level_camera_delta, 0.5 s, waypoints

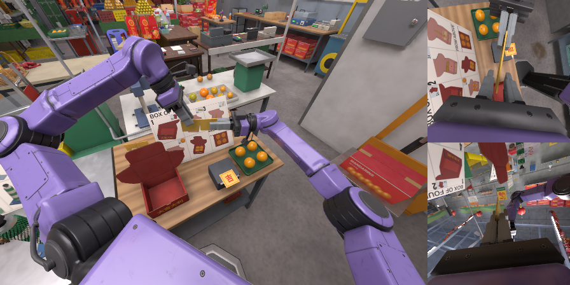R -4 342 395, -100 -2 -9, 9 -6 -99, 6. L -87 314 389, 41 91 -2, 10 -7 -99, 24. Base. Head 26 48. Camera 1475, 0 75 67, 100 0 0

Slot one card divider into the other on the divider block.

R500500500500500500494 L509521500500500501476 B500500500
